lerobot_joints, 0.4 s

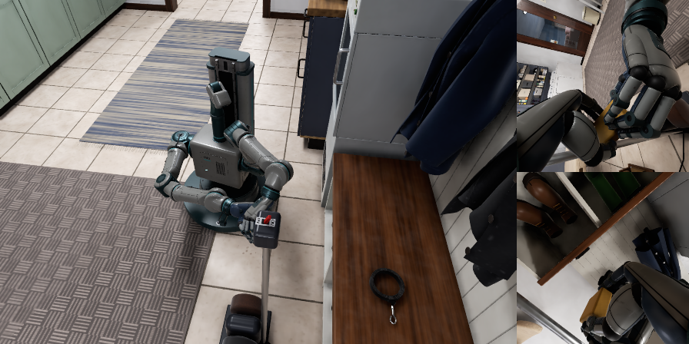R joints 87 -12 116 70 -107 -18 -83, 521 377 538, 77 61 19, -62 78 -1, 45, tips 15 14 123, 21 73 123, 4 73 124, -12 63 120, -27 64 108. L joints 158 -14 -58 80 -138 91 38, 549 397 560, 43 38 -82, -65 76 1, 45, tips 15 -20 122, 21 -80 123, 4 -80 123, -13 -75 120, -28 -76 107. Torso joints 35. Camera 1142 626 1521, -65 -25 -72, -37 93 0
{"right_j1.pos": 87.4, "right_j2.pos": -11.8, "right_j3.pos": 115.7, "right_j4.pos": 70.0, "right_j5.pos": -107.5, "right_j6.pos": -17.9, "right_j7.pos": -83.1, "right_grip.pos": 48, "right_thumb_x.pos": 15.0, "right_thumb_y.pos": 13.6, "right_thumb_z.pos": 122.6, "right_index_x.pos": 20.8, "right_index_y.pos": 72.9, "right_index_z.pos": 123.5, "right_middle_x.pos": 3.9, "right_middle_y.pos": 73.3, "right_middle_z.pos": 124.1, "right_ring_x.pos": -12.2, "right_ring_y.pos": 62.9, "right_ring_z.pos": 119.6, "right_little_x.pos": -27.1, "right_little_y.pos": 64.2, "right_little_z.pos": 107.9, "left_j1.pos": 158.3, "left_j2.pos": -14.0, "left_j3.pos": -58.2, "left_j4.pos": 79.7, "left_j5.pos": -137.7, "left_j6.pos": 90.9, "left_j7.pos": 38.4, "left_grip.pos": 48, "left_thumb_x.pos": 15.1, "left_thumb_y.pos": -20.2, "left_thumb_z.pos": 121.6, "left_index_x.pos": 21.0, "left_index_y.pos": -80.1, "left_index_z.pos": 122.9, "left_middle_x.pos": 3.6, "left_middle_y.pos": -80.1, "left_middle_z.pos": 122.7, "left_ring_x.pos": -12.6, "left_ring_y.pos": -74.7, "left_ring_z.pos": 119.8, "left_little_x.pos": -27.7, "left_little_y.pos": -75.9, "left_little_z.pos": 107.2, "t1.pos": 35.5}

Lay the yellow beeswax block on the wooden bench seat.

{"right_j1.pos": 87.3, "right_j2.pos": -11.7, "right_j3.pos": 115.8, "right_j4.pos": 70.3, "right_j5.pos": -107.9, "right_j6.pos": -18.0, "right_j7.pos": -82.7, "right_grip.pos": 66, "right_thumb_x.pos": 15.0, "right_thumb_y.pos": 4.4, "right_thumb_z.pos": 121.9, "right_index_x.pos": 20.9, "right_index_y.pos": 87.0, "right_index_z.pos": 122.6, "right_middle_x.pos": 3.9, "right_middle_y.pos": 84.3, "right_middle_z.pos": 123.3, "right_ring_x.pos": -12.2, "right_ring_y.pos": 75.2, "right_ring_z.pos": 119.6, "right_little_x.pos": -27.1, "right_little_y.pos": 78.5, "right_little_z.pos": 106.9, "left_j1.pos": 158.3, "left_j2.pos": -14.0, "left_j3.pos": -58.2, "left_j4.pos": 79.7, "left_j5.pos": -137.7, "left_j6.pos": 90.9, "left_j7.pos": 38.4, "left_grip.pos": 33, "left_thumb_x.pos": 16.2, "left_thumb_y.pos": -42.1, "left_thumb_z.pos": 115.6, "left_index_x.pos": 20.7, "left_index_y.pos": -68.6, "left_index_z.pos": 122.1, "left_middle_x.pos": 3.8, "left_middle_y.pos": -70.6, "left_middle_z.pos": 121.0, "left_ring_x.pos": -12.5, "left_ring_y.pos": -74.4, "left_ring_z.pos": 119.7, "left_little_x.pos": -27.8, "left_little_y.pos": -75.9, "left_little_z.pos": 107.2, "t1.pos": 35.5}
